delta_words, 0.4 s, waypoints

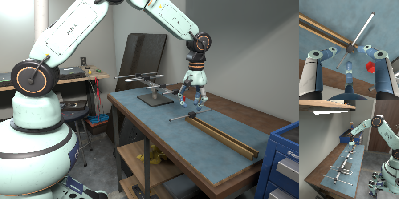R 181 299 746, 0 100 0, -48 0 88, 50, tips 0 -33 147, 29 16 147, -29 17 147. Base. Camera 396, 0 35 94, 100 0 0

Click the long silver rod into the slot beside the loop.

R down 32 ccw 1 close 1t500502500i498499500m502498500
